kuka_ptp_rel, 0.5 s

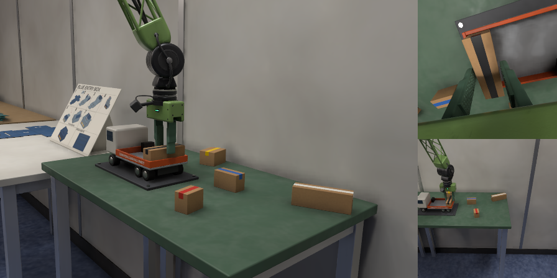R joints -2 35 118 1 26 -23, 743 29 83, 1 0 -100, -42 91 0, 44. Torso joints 645. Base. Camera 563 -960 313, 29 94 -19, 96 -29 3

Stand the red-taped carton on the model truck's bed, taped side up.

PTP_REL {A1 2.08, A2 -3.50, A3 -1.79, A4 -0.04, A5 5.23, A6 -3.51}
GRIP(49.9)
